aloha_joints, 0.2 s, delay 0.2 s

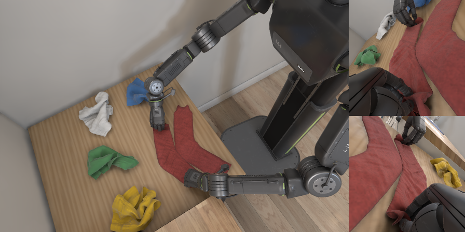R joints 39 21 -43 56 74 -58 -63, 567 -133 833, 1 0 -100, 34 94 0, 0, tips 13 40 100, 14 52 105, 3 49 105, -10 45 102, -23 46 92. L joints 28 29 -40 75 61 -51 -37, 538 152 833, 0 -1 -100, -60 80 -1, 0, tips 15 -43 99, 21 -50 105, 4 -46 104, -10 -44 102, -24 -45 92. Torso joints 842. Base. Camera 627 375 1802, -11 -48 -87, -92 38 -9
[0.486, 0.502, -0.696, 1.308, 1.059, -0.894, -0.647, 0.00, 0.015, -0.043, 0.099, 0.021, -0.050, 0.105, 0.004, -0.046, 0.104, -0.010, -0.044, 0.102, -0.024, -0.045, 0.092, 0.682, 0.372, -0.759, 0.971, 1.287, -1.009, -1.108, 0.00, 0.013, 0.040, 0.100, 0.014, 0.052, 0.105, 0.003, 0.049, 0.105, -0.010, 0.045, 0.102, -0.023, 0.046, 0.092, 0.842, 0.000, 0.000, 0.000]

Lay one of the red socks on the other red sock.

[0.489, 0.514, -0.696, 1.348, 1.045, -0.920, -0.613, 0.00, 0.017, -0.064, 0.086, 0.016, -0.030, 0.096, 0.004, -0.038, 0.100, -0.010, -0.044, 0.102, -0.024, -0.045, 0.092, 0.680, 0.391, -0.763, 1.031, 1.273, -1.027, -1.056, 0.00, 0.018, 0.064, 0.085, 0.017, 0.030, 0.096, 0.004, 0.039, 0.101, -0.010, 0.044, 0.102, -0.023, 0.046, 0.092, 0.842, 0.000, 0.000, -0.001]
